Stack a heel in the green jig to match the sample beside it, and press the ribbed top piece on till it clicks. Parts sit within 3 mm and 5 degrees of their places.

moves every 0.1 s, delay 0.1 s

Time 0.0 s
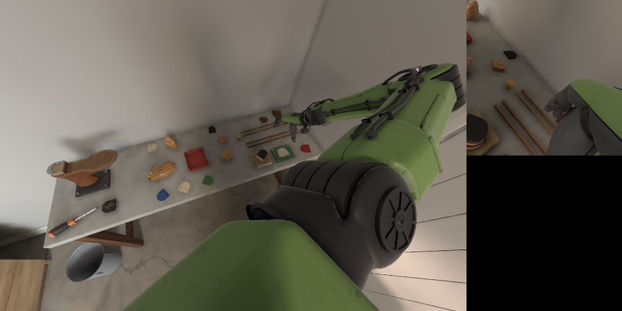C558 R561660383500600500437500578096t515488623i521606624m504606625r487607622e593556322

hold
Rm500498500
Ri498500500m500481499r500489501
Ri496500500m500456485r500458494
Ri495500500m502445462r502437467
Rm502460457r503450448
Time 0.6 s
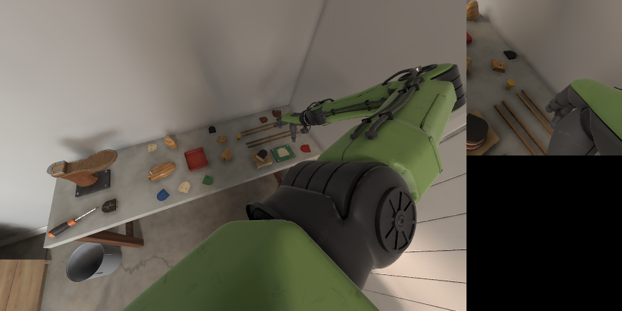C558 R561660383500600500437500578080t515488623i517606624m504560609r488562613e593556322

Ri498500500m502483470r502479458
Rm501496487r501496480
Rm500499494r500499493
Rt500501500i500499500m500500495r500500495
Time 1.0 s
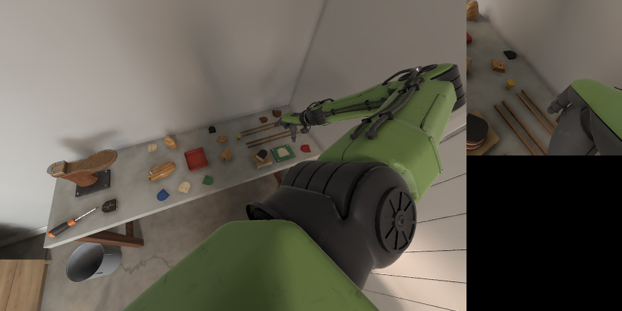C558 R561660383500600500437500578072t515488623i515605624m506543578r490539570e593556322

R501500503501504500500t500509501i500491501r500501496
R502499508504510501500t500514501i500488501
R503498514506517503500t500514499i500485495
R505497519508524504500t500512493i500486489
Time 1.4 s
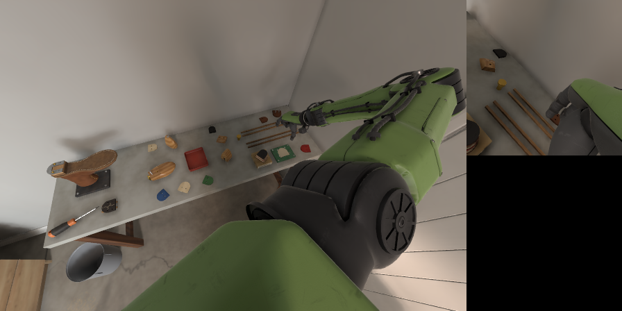C558 R562659387498600505449495586051t515501624i515591624m506544574r490540566e595558320

R506496521510529505500t500513485i500486483
R506494521510531505500t501510485i501489488
R506493519510531506500t501511489i500497494
R507492518510531507500t500505495i500497499
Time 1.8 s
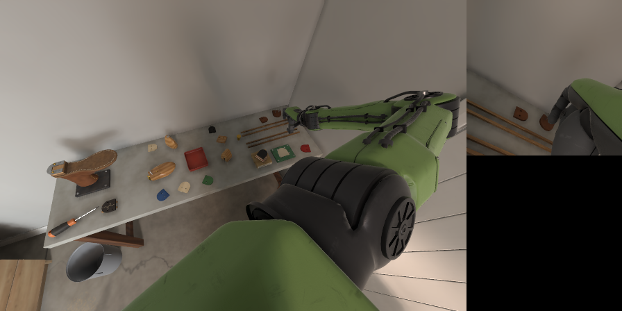C558 R565657395496598519487481597030t516515609i516576608m506544574r490540566e597565315

R507491517509530508500i500497500
R507490516509530509500i500498499
R507489515508530509500t500504499i500496498m500500498r500500498
R506488515508531509500t500501500i500498500m501500500r500500499
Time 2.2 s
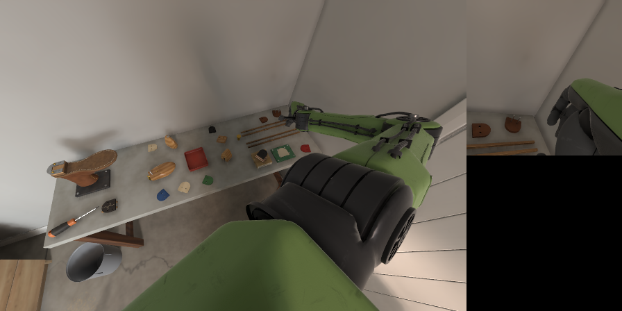C558 R568653402496594533534470589025t516519606i516574607m506544574r490540566e596577310

R506486514508531510500t501503500i501496500m500500499r500500499
R506485512507531510500t501499501i500501501m500500501r500500501
R507484511506530510500
R507484509506530510500t500499500
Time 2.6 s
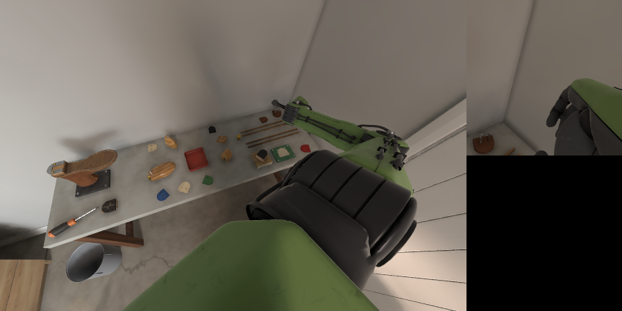C558 R570648409500590544574470560021t517521606i517571607m506544574r490540565e590589310

R507483508505530510500
R506483506505530510500
R504485504504526509500
R503488503503519507500
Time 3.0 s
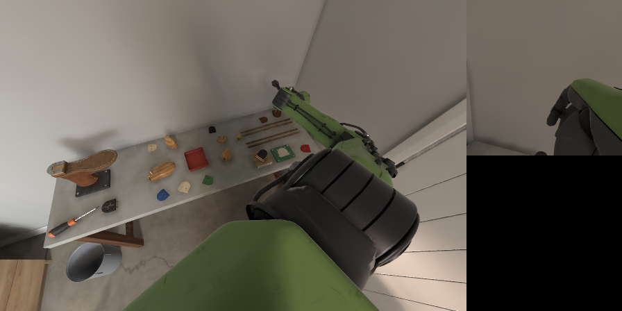C558 R573641412507586550596481520023t517520606i517573608m506544574r490540566e579596316

R503492501501512504500
hold
hold
hold
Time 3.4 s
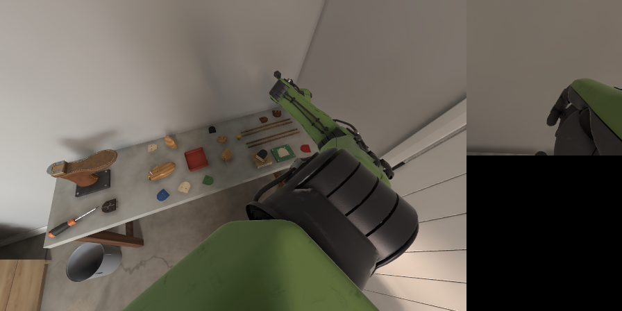C558 R574638413510586550599485504023t517520606i517573608m506544574r490540566e574598320

hold
hold
B501500500
B508500497
B520500492
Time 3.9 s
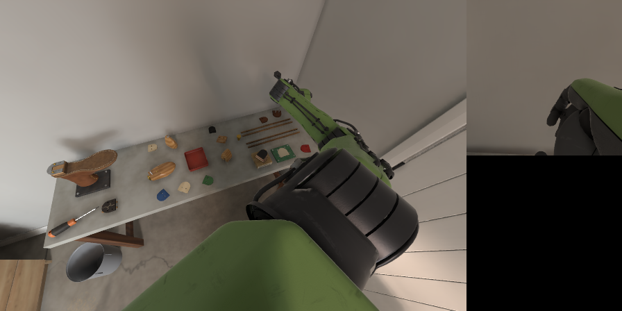C558 R574638413510586550599485505023t517520606i517573608m506544574r490540566e574597320

B534500487
B545499482
B554499479
R499501502500500500500 B560499478
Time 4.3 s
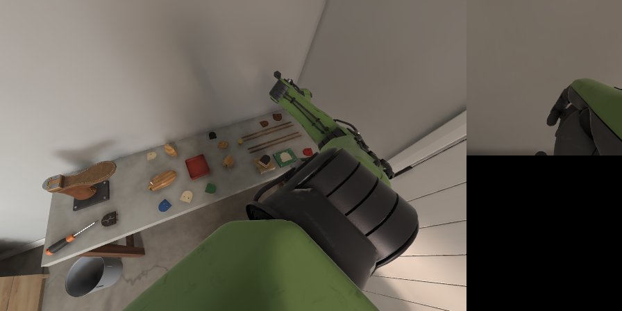C558 R574638413510586550599485505023t517520606i517573608m506544574r490540566e574597320

B563499477
B562498475
B558499477
B550499482
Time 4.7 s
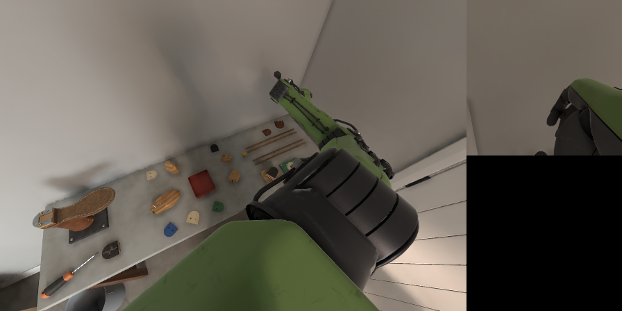C558 R574638413510586550599485505023t517520606i517573608m506544574r490540566e575597319

B541499485
B530499488
B517500495
hold
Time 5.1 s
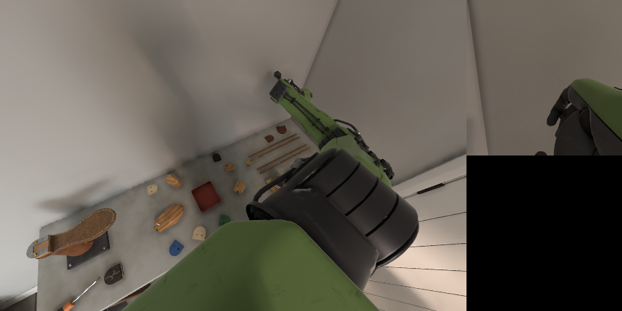C558 R574639412511586550599485505023t517520606i517573608m506544574r490540566e575597318

hold
hold
hold
hold
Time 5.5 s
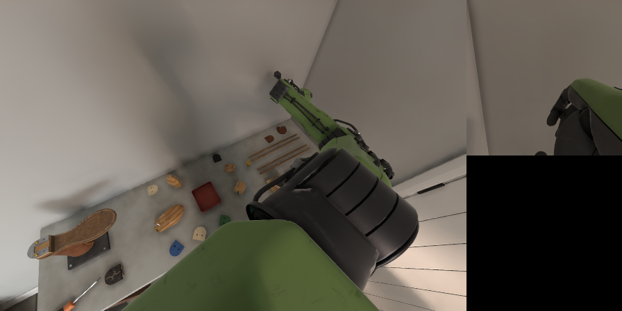C558 R574638413510586550599485505023t517520606i517573608m506544574r490540566e574597320

hold
R500502500
R500506499e500507500
R500512499e500514500
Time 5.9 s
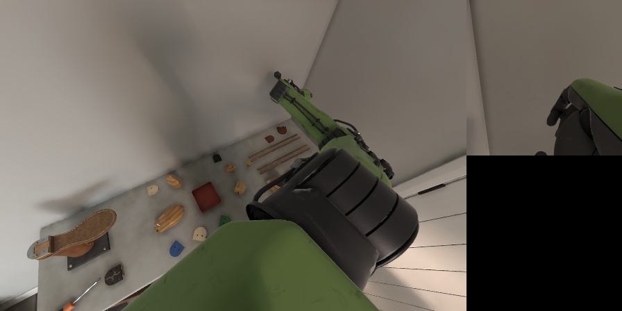C558 R574639413510586550599485505023t517520606i517573608m506544574r490540566e574597320

R500518500e500519500
R500522501e500521500
R499526500e499523499
R499526500e499524499
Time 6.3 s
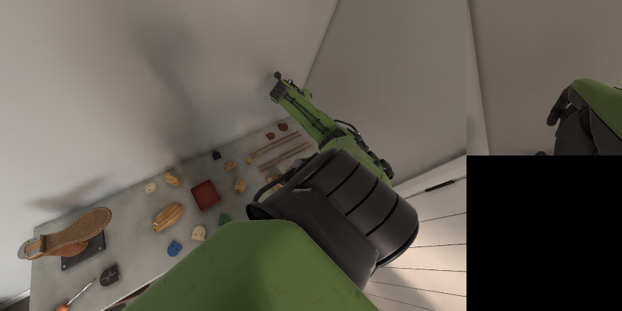C558 R574639413510586550599485505023t517520606i517573608m506544574r490540566e574596319

R500524500e499523500
R500523500e500522500
R499523500e500522500
R499522500e500522500
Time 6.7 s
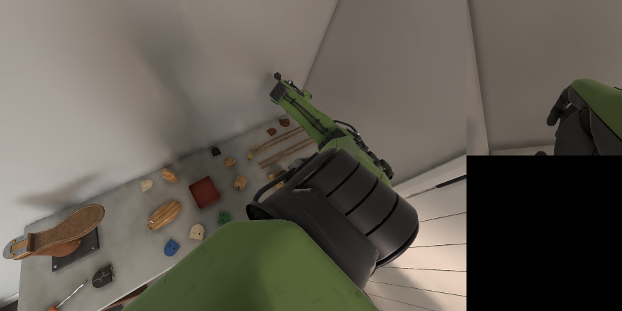C558 R574640413510586550599486505023t517520606i517573608m506544574r490540566e574597319

R500521500e500522500
R500523500e500522500
R500523500e500522500
R499522500e500522500
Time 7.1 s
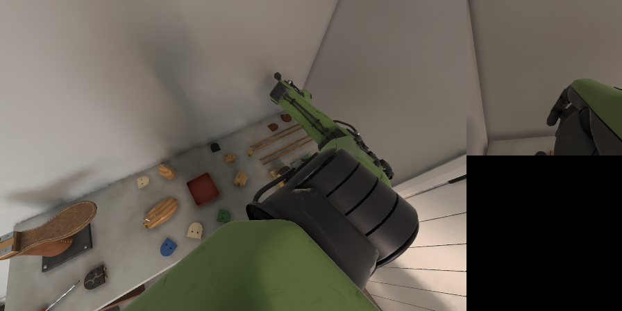C558 R574640413510586550599486505023t517520606i517573608m506544574r490540566e574597319

R499522500e500522500
R499522500e500522500
R500523500e500522500
R500523500e500522500
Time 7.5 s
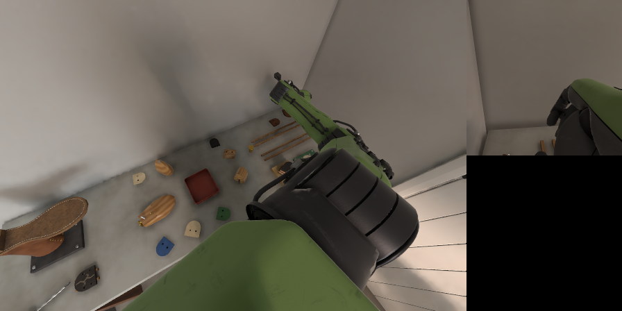C558 R574640413510586550599486505023t517520606i517573608m506544574r490540566e574598319

R500522500e500522500
R499520500e500521500
R499518500e500521501
R500513500e500516501
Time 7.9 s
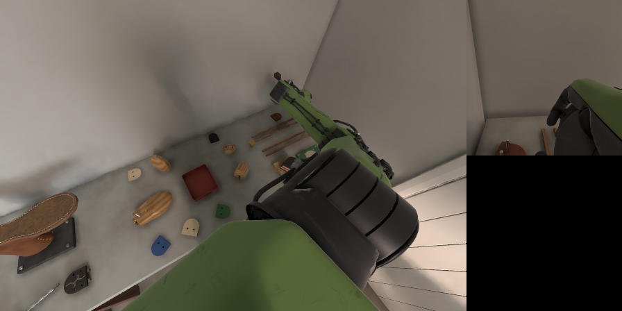C558 R574639413510586550599486505023t517520606i517573608m506544574r490540566e574597319

R500507500e500509501
hold
hold
R501500510500499501500
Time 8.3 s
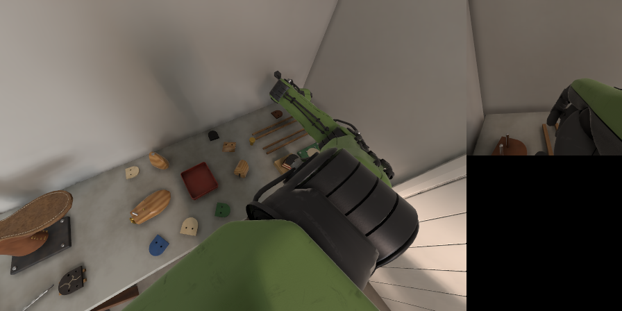C558 R574638413510586550599485505023t517520606i517573608m506544574r490540566e574597320

R504503521499498503500
R507508533499497506500
R508513539499496508500
R505520530499496507500
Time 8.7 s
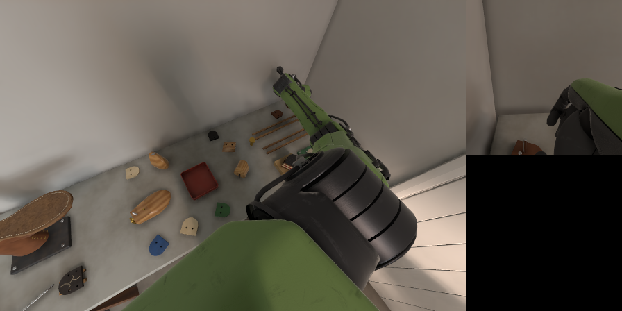C558 R576642426501587549599493509023t517520606i517573608m506544574r490540566e565597327

R503525516499497506500
R502523505500498504500
R501518501500498502500
R500512499500499501500
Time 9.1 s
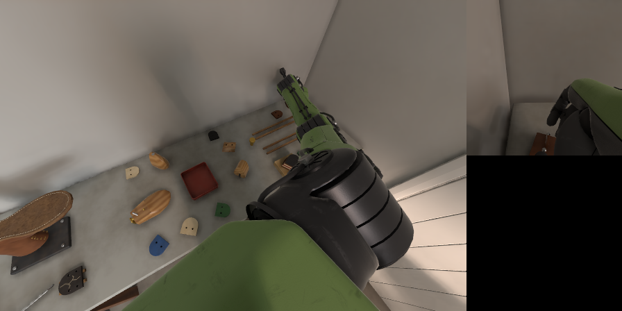C558 R577650430494588548599500513023t517520606i517573608m506544574r490540566e560596330

R500507499500500501500
R500503500
R500501500
hold
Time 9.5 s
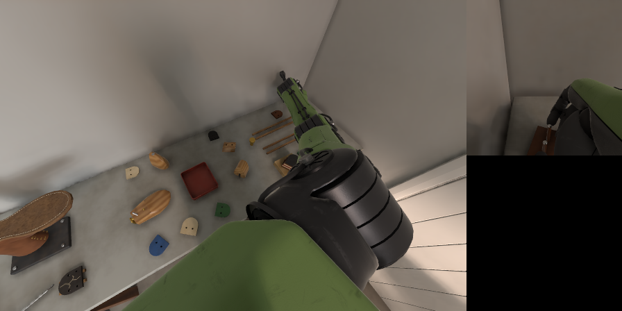C558 R577653430493588547599501513023t517520606i517573608m506544574r490540566e558597330

hold
Rt500504500i500496500
Rt500505500i500495500
Ri500495500
Rt501503500i501495500
Ri501495500
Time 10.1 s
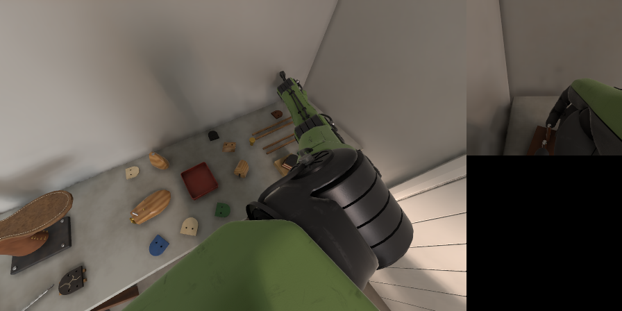C558 R577653430493588547599501513016t517525606i517567608m506544574r490540566e558597330

R500499500t501502500i501495500
R500496500t500499499i500499499
R499493500500500499500t499502498i500498498m500500498r500500499
R499488501502495496500t499504498i500497498m500500497r500500497
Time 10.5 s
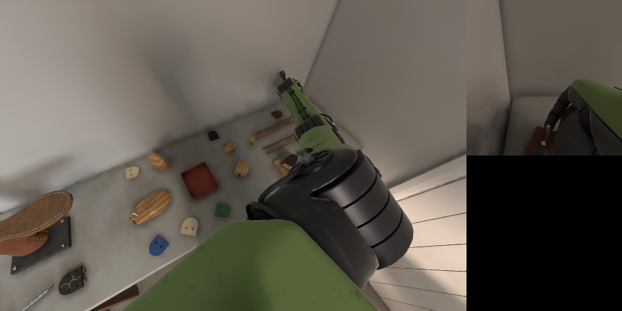C558 R577653430493588547599501513014t518525607i518564608m506544574r490540566e558597330

R498485503504489493500t500504499m500500497
R498488503506481491500t501504499i501495498m500500497r500500497
R497492502507474488500i501494498m500500497r500500497
R495493500507471487500m500500497
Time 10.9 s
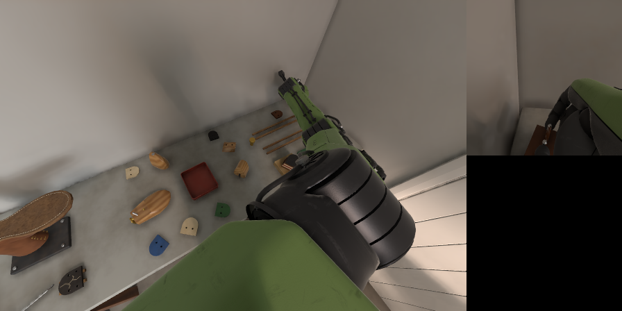C558 R577647431493585552593488533012t518527606i518565608m506544570r490540562e569598324

R494491498506471488500t499503499m500500497r500500497
R492490496505471488500
R492490494504470488500m500500497r500501497
R491490492503470488500
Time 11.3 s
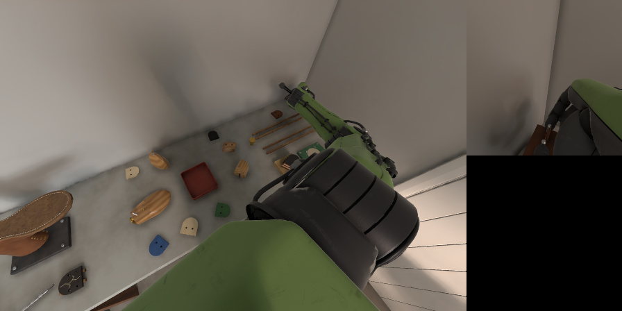C558 R573643430485583554566468568012t518527607i517565608m506544567r490540559e582592317

R490490490502470488500m500500497r500501498
R489489488501469489500
R488488487500469489500
R487488486499470489500m500501499r500502499
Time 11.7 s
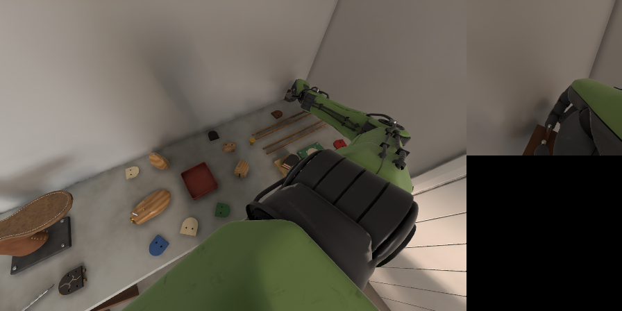C558 R569638425477585547523457588012t518527607i517565608m506544563r490541556e592579315

R487488484498470489500
R486487483497469489500
R485487482496469490500
R484487480494470490500
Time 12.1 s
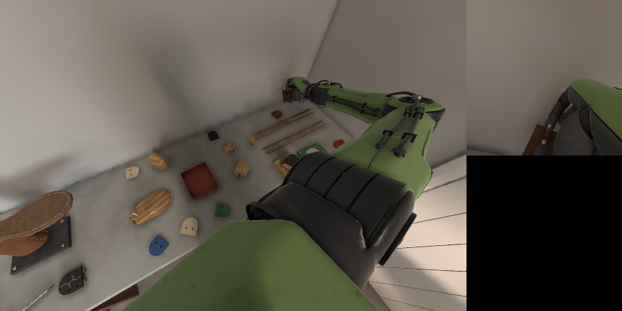C558 R563634418473591533474460588012t518527607i517565608m506545563r490543556e594564319

R483487479493470490500
R482486478493470491500
R482486477492470491500
R482485476490470491500
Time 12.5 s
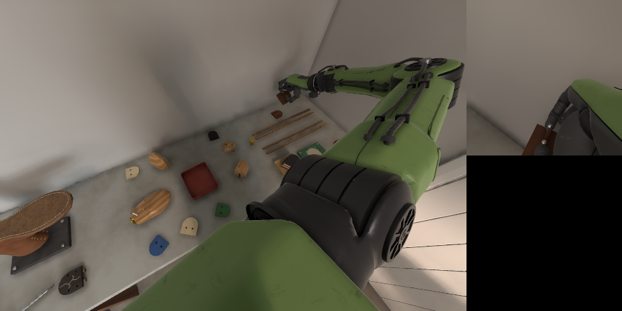C558 R555628408477597512433475570012t518527607i517565608m506545563r490543556e589549327

R482485475489470491500
R481485474489470492500
R480485474488471492500
R480485474486472492500
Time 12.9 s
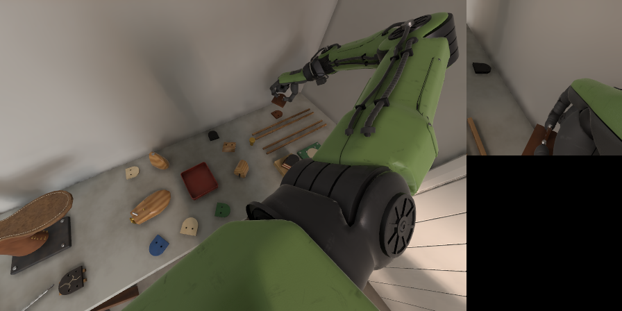C558 R548623396490599489407494536012t518527607i517565608m506545563r490543556e577538337

R481486475486474493500
R485488479488479495500
R490491484491485496500
R495495491495492498500
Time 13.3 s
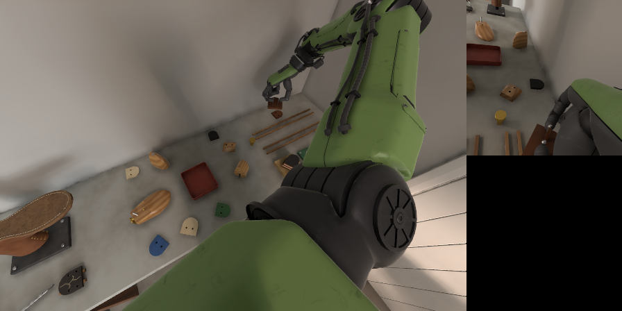C558 R542617386506595470400507501012t518527607i517565608m506545563r490543556e564533343

hold
hold
hold
B499500502
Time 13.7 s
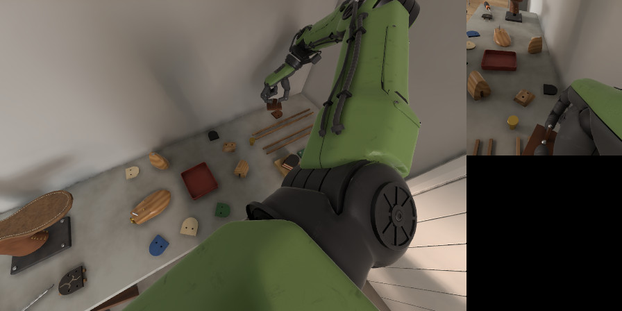C558 R541616385509594468400508496012t518527607i517565608m506545563r490543556e562533344

B496500507
B491500515
B486500524
B481499532
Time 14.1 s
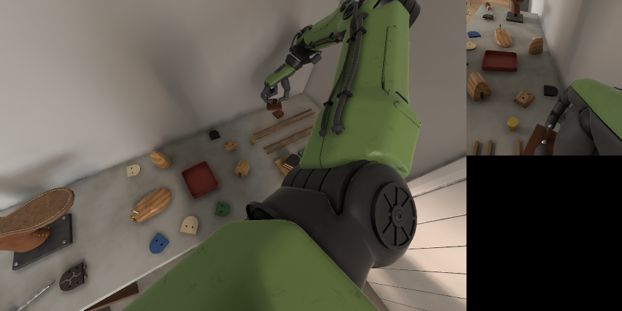C558 R541617384509594468400508496012t518527607i517565608m506545563r490543556e563533343

R499499499 B476499539
B472499545
B469499551
B465498557
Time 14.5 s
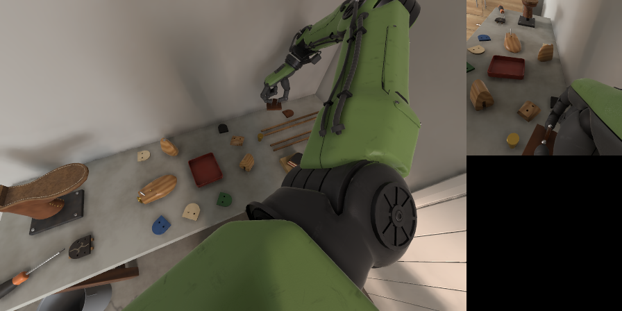C558 R541616385509594468400508496012t518527607i517565608m506545563r490543556e561533343

R499500500 B461498564
B458497568
B456497572
B453496576
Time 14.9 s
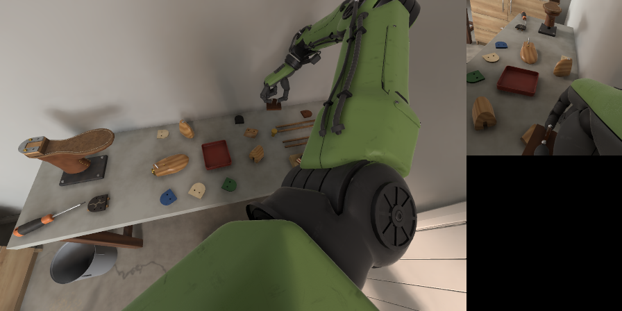C558 R540616385509594468400508496012t518527607i517565608m506545563r490543556e563533344

B451496579
B450496580
R500499499 B450496580
B449496582
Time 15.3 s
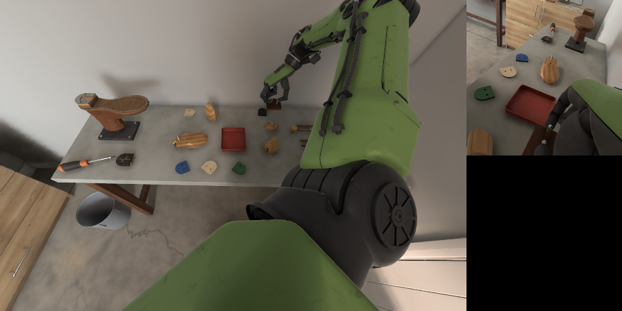C558 R540616385509594468400508496012t518527607i517565608m506545563r490543556e563533344

B448495583
R500500500 B448495582
B449496580
B451496577
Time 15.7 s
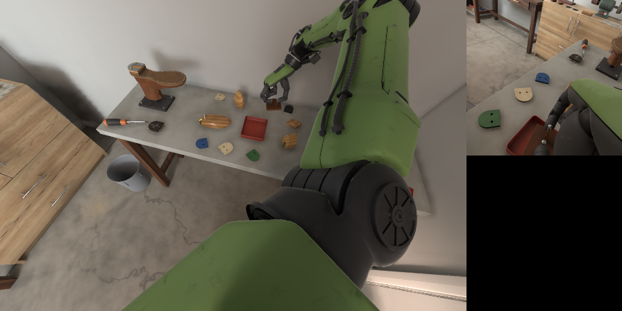C558 R540616385509594468400508496012t518527607i517565608m506545563r490543556e561533343

B453496576
B454496573
B457496567
B460497563
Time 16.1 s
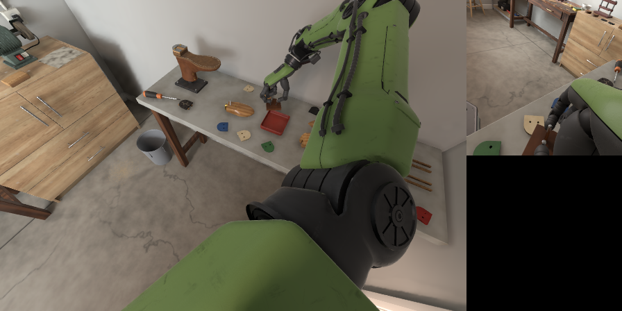C558 R540616385509594468400508496012t518527607i517565608m506545563r490543556e562533344

B463497557
B467497552
R501500500 B471498546
B475498538
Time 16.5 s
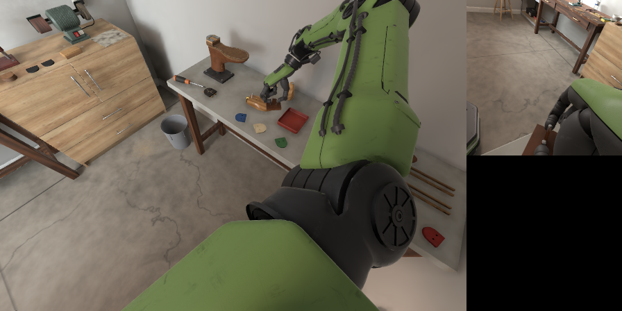C558 R540616385509594468400508496012t518527607i517565608m506545563r490543556e562533344

B479498531
B483498525
R500500501 B488499517
R501500501 B493499510
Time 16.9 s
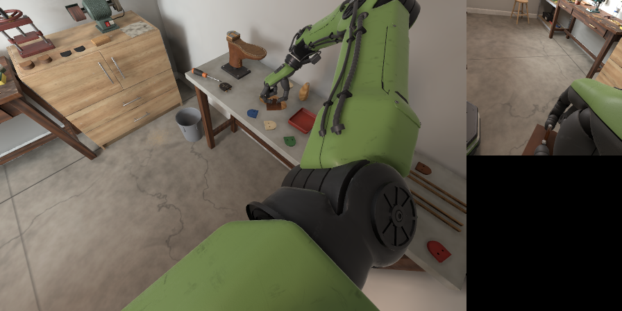C558 R540616385509594468400508496012t518527607i517565608m506545563r490543556e562533344

hold
B500499496
B501499486
B500499474
